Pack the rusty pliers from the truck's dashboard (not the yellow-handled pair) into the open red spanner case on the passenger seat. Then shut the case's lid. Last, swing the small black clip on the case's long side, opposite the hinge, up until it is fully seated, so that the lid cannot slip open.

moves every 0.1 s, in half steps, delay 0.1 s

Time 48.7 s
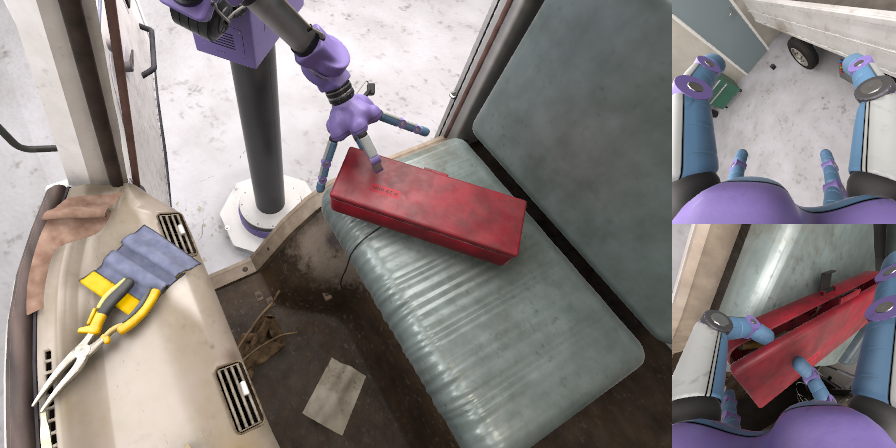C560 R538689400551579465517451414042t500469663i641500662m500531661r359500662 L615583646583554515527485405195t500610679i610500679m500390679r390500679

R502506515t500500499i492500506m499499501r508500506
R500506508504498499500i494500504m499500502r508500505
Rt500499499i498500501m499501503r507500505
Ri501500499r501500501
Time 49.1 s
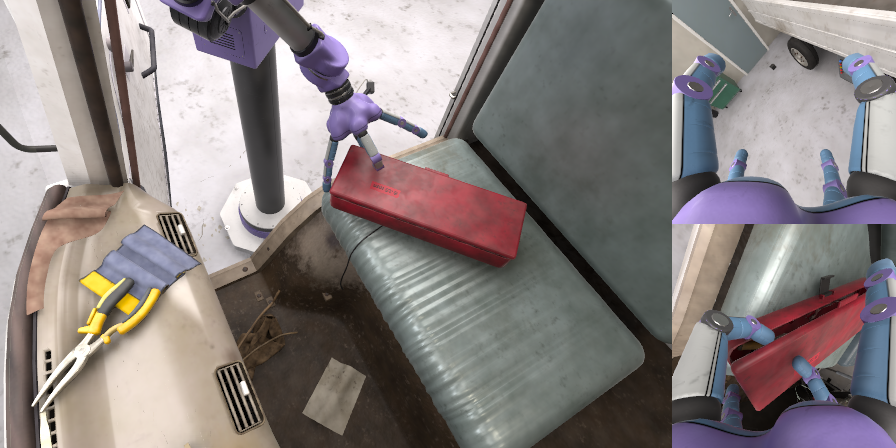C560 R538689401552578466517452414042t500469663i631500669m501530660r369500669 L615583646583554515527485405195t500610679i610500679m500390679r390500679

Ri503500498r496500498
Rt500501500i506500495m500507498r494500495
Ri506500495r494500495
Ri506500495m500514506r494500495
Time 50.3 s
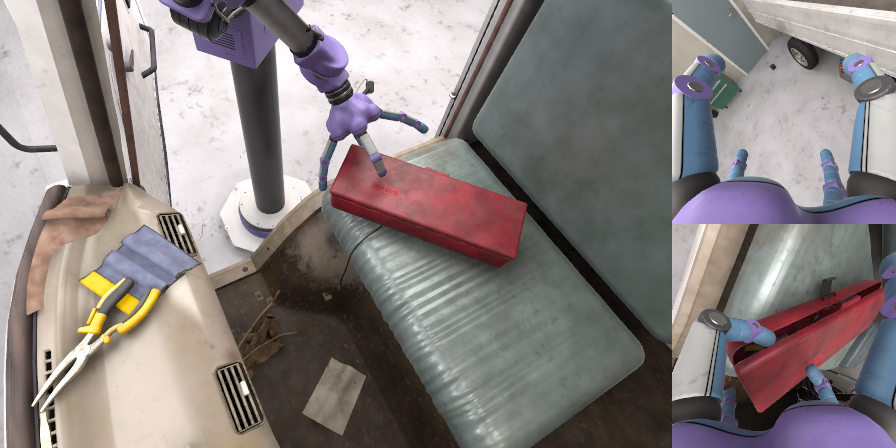C560 R538689402552579468518453413076t500471661i640500661m500566669r361500661 L615583646583554515527485405195t500610679i610500679m500390679r390500679

Rm500516500
Rm500513500
Rm500510501
R500496500m500507501
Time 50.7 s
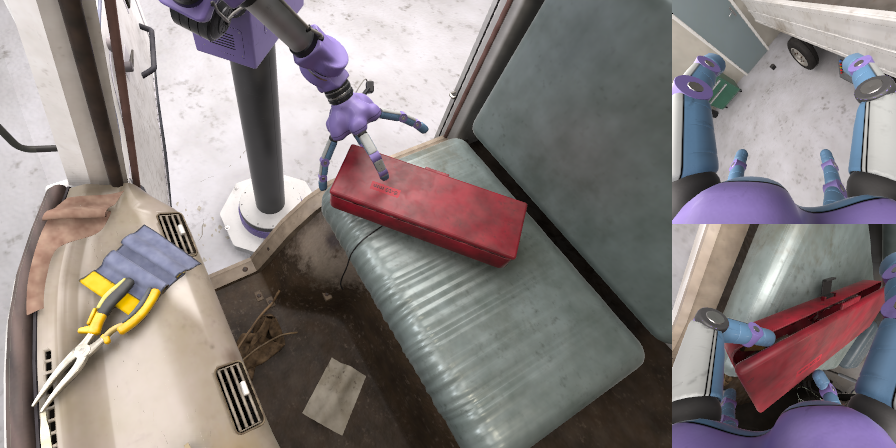C560 R538689402552579468518453413094t500471662i640500661m500584670r361500661 L615583646583554515527485405195t500610679i610500679m500390679r390500679

R500494500m500506501
R503494505500498500500m500506501
R506498508502494501500m500506501
R505500510502492501500m500506501
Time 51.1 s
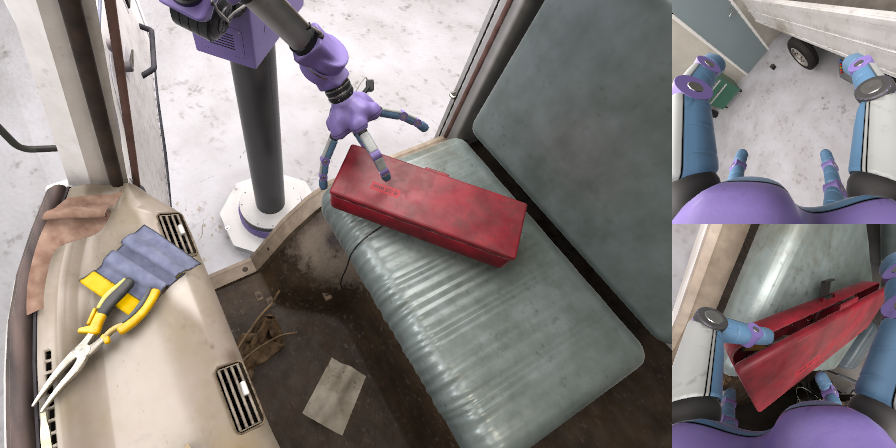C560 R538688403552579468519453414104t500469663i640500661m500592671r361500661 L615583646583554515527485405195t500610679i610500679m500390679r390500679

R505504510502492499500m500505501
R505506510500492500500
R505506510500492500500m500498504
R505504510502492501500m500494505
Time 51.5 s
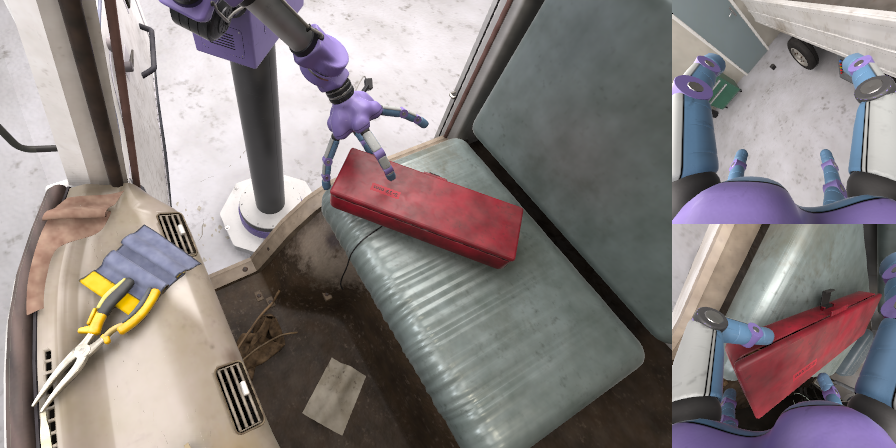C560 R539689405554579472524454415110t500469663i640500661m500598672r361500661 L615583646583554515527485405195t500610679i610500679m500390679r390500679

R503504511502494501500
R504500514504496499500m500497503
R505496518507498498500m500501502
R503496511507498498500
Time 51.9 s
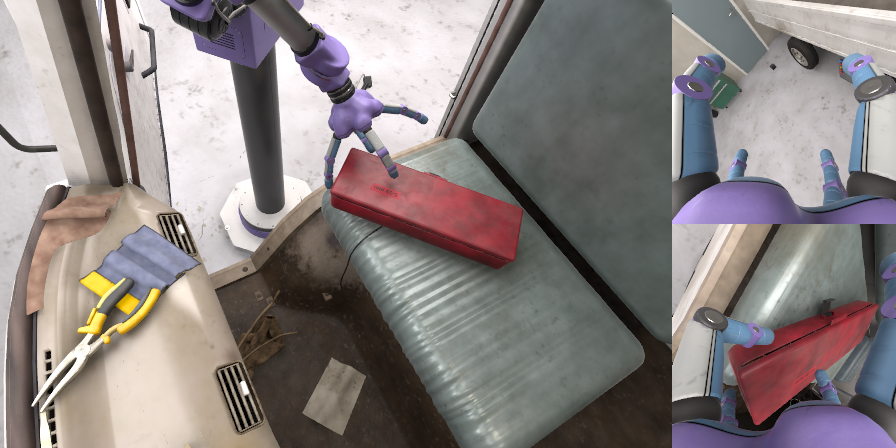C560 R540690408555580476527456414105t500469663i640500661m500593677r361500661 L615583646583554515527485405195t500610679i610500679m500390679r390500679

Rm500503501
Rm500503501
hold
hold
R490486505503498505500
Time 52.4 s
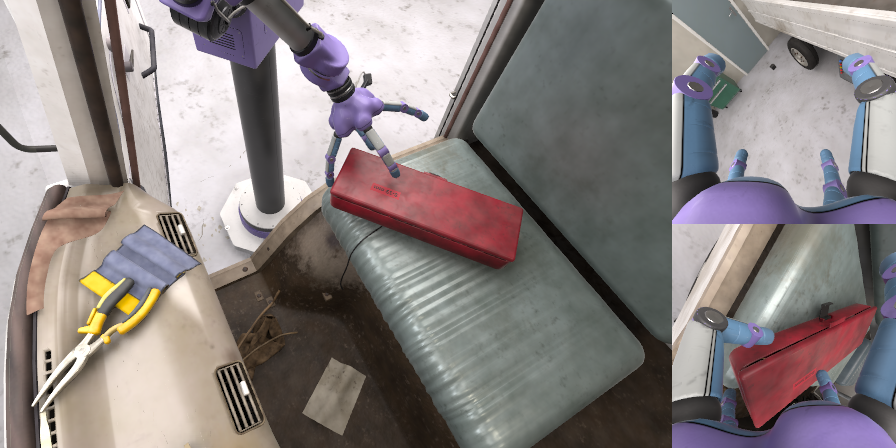C560 R541689409556580478527457414109t500469663i640500661m500597679r361500661 L615583646583554515527485405195t500610679i610500679m500390679r390500679

R483470514503496509500
R483456522505490510500
R488450526508486509500
R498444529510484503500
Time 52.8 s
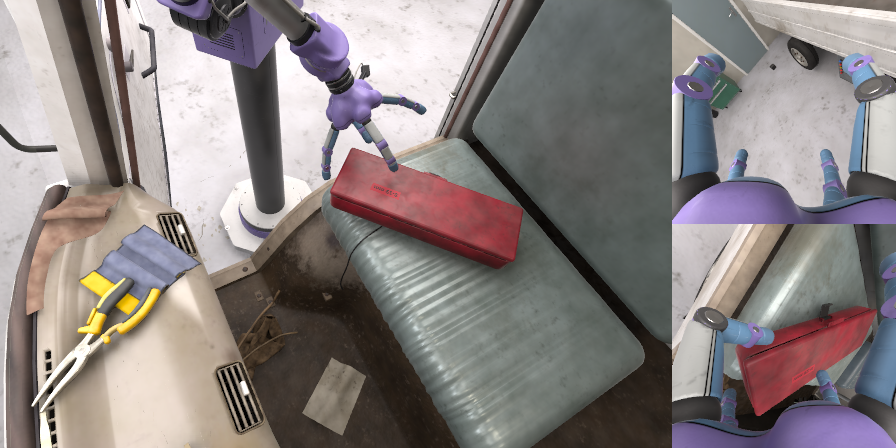C560 R538684412552583482532461414109t500469663i640500661m500597679r361500661 L615583646583554515527485405195t500610679i610500679m500390679r390500679

R511436533511480497500
R527432535509476490500
R546438528509476484500
R558450523509476478500
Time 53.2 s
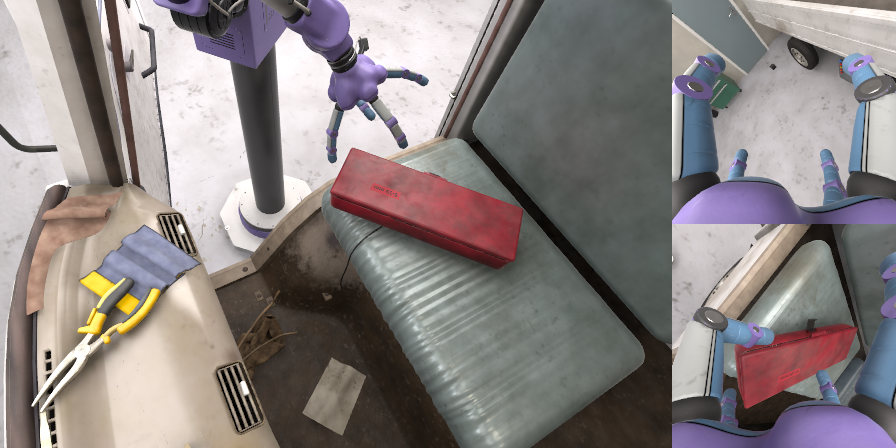C560 R540671419555583494544466417109t500469663i640500661m500597679r361500661 L615583646583554515527485405195t500610679i610500679m500390679r390500679

R569462520508478473500
R568474516507480471500
R568484516507482469500
R564490523509482469500
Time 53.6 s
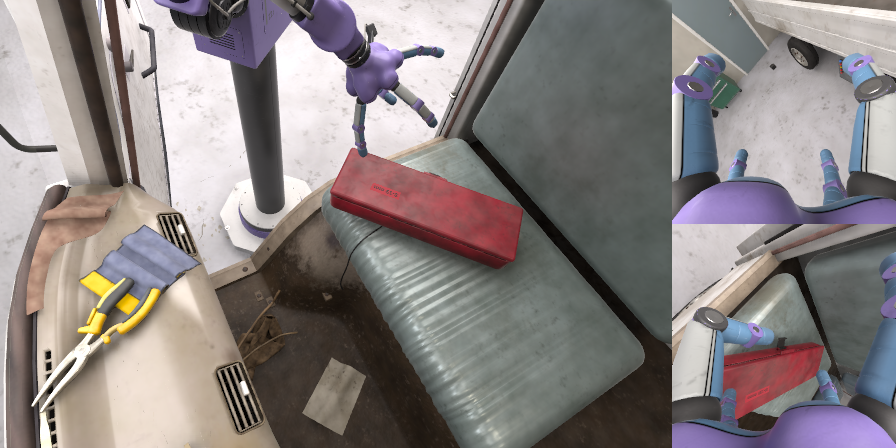C560 R553662423568572508550461422109t500469663i640500661m500597679r361500661 L615583646583554515527485405195t500610679i610500679m500390679r390500679

R560496522509484469500
R556498521510486467500
R551502519510486467500
R543504517508486467500
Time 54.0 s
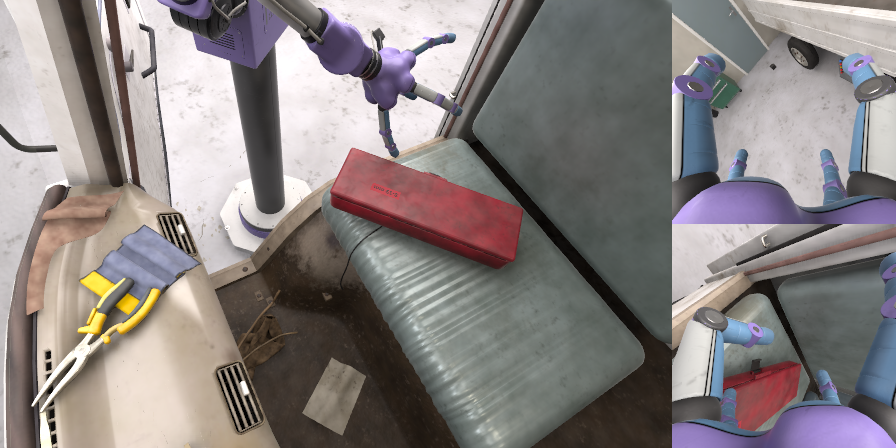C560 R566661429581555520549455425109t500469663i640500661m500597679r361500661 L615583646583554515527485405195t500610679i610500679m500390679r390500679

R537508515508488467500
R531512514506490466500
R525516507504492466500
R518520501504496466500
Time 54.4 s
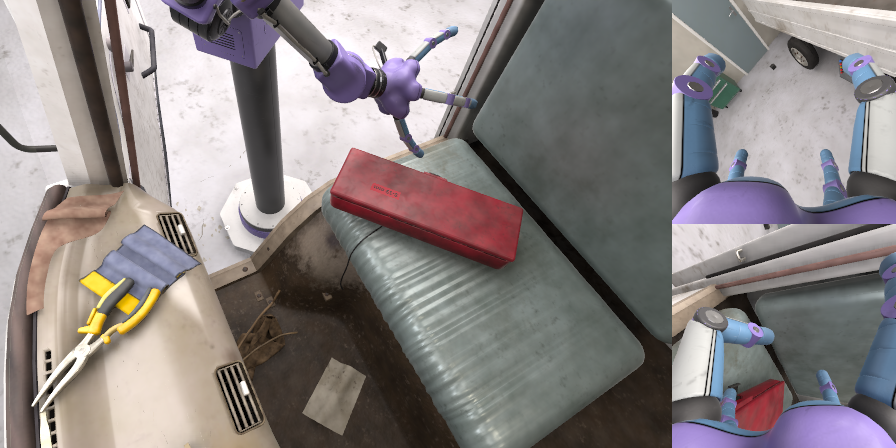C560 R574661432589534530545448427109t500469663i640500661m500597679r361500661 L615583646583554515527485405195t500610679i610500679m500390679r390500679

R511524497503498468500
R506528493502500473500
R503530490502502478500
R498526491503502484500
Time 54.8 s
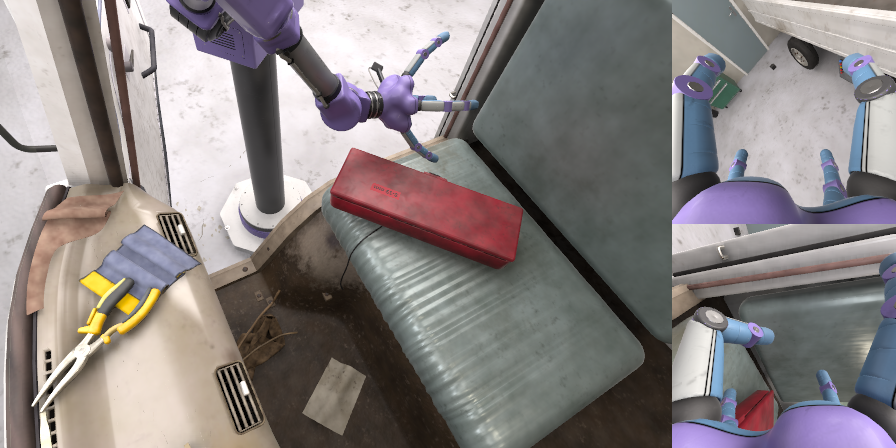C560 R577665432594513532534440427109t500469663i640500661m500597679r361500661 L615583646583554515527485405195t500610679i610500679m500390679r390500679

R497516495
hold
hold
hold
